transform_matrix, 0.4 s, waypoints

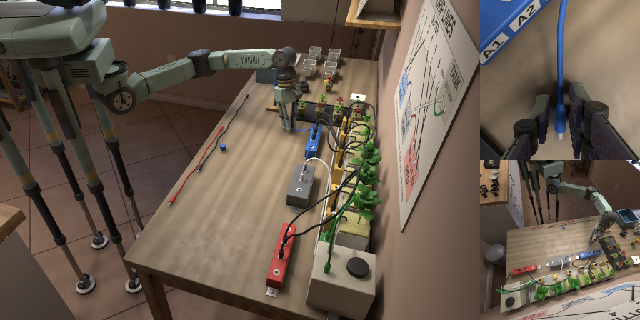R 859 -44 28, 11 -26 -96, -92 -39 0, 18. Base. Camera 610 -1104 724, 4 78 -63, 100 -6 -1
matrix: 0.372 -0.922 0.107 0.859 -0.885 -0.387 -0.260 -0.044 0.281 0.002 -0.960 0.028; gripper: 0.018
base: 0.000 0.000 0.000

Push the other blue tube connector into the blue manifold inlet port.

matrix: 0.374 -0.921 0.107 0.859 -0.884 -0.390 -0.259 -0.045 0.281 0.002 -0.960 0.023; gripper: 0.000
